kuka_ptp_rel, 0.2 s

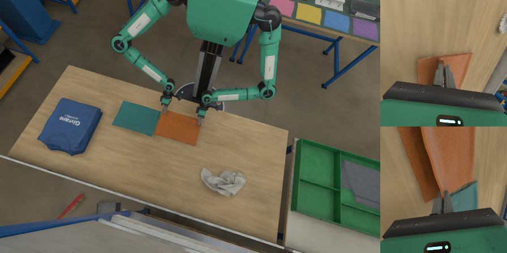R joints 45 42 -106 104 0 -60 11, 460 -194 851, 55 1 -83, 83 1 55, 3. L joints 27 26 -82 97 -4 -71 173, 467 68 851, 56 1 -83, 83 -3 56, 3. Torso joints 890. Base. Camera 1034 64 2123, -38 -4 -93, -28 96 8

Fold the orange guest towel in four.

R: PTP_REL {A1 -0.70, A2 -0.26, A3 -0.02, A4 -0.53, A5 -1.31, A6 0.05, A7 0.71}
R: GRIP(0.5)
L: PTP_REL {A1 -2.06, A2 -0.12, A3 1.46, A4 -0.05, A5 -1.80, A6 0.44, A7 -1.54}
L: GRIP(6.0)
